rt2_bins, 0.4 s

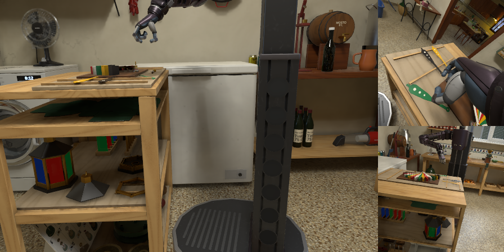R 370 -69 972, -11 14 -98, 78 63 0, 17, tips 14 19 90, 14 60 91, 6 36 62, -8 33 55, -18 32 50. Base. Camera -64 952 944, 25 -93 -27, -97 -25 -2

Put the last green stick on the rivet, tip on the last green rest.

0 128 128 122 128 128 128 201 128 128 128 128 128 128 128 128 128 128 128 128 128 128 128 128 128 128
